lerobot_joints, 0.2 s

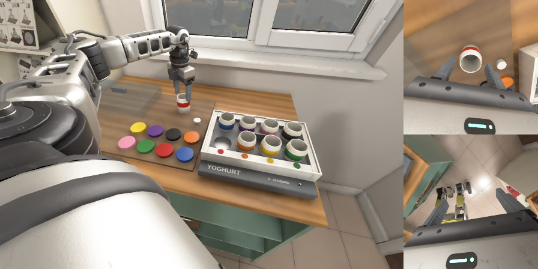R joints 150 70 -120 122 -60 102 -129, 310 -290 285, 0 0 -100, 0 -100 0, 110. L joints 81 71 -83 69 -92 88 -6, 449 532 92, 0 0 -100, -5 -100 0, 68. Torso joints 391. Base. Head 46 45. Camera 97 58 446, 49 50 -71, 72 -70 0
{"right_j1.pos": 149.6, "right_j2.pos": 69.6, "right_j3.pos": -120.4, "right_j4.pos": 122.4, "right_j5.pos": -59.9, "right_j6.pos": 102.1, "right_j7.pos": -129.3, "right_grip.pos": 100, "left_j1.pos": 81.4, "left_j2.pos": 71.4, "left_j3.pos": -82.6, "left_j4.pos": 68.7, "left_j5.pos": -92.3, "left_j6.pos": 88.4, "left_j7.pos": -5.6, "left_grip.pos": 62, "t1.pos": 390.7, "forward.pos": 0.0, "left.pos": 0.0, "turn_left.pos": 0.0, "pan.pos": 45.7, "tilt.pos": 45.3}

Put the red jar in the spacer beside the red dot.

{"right_j1.pos": 149.6, "right_j2.pos": 69.6, "right_j3.pos": -120.4, "right_j4.pos": 122.4, "right_j5.pos": -59.9, "right_j6.pos": 102.1, "right_j7.pos": -129.3, "right_grip.pos": 100, "left_j1.pos": 78.9, "left_j2.pos": 71.0, "left_j3.pos": -83.1, "left_j4.pos": 68.3, "left_j5.pos": -92.0, "left_j6.pos": 85.4, "left_j7.pos": -5.8, "left_grip.pos": 62, "t1.pos": 390.7, "forward.pos": 0.0, "left.pos": 0.0, "turn_left.pos": 0.0, "pan.pos": 45.7, "tilt.pos": 45.3}
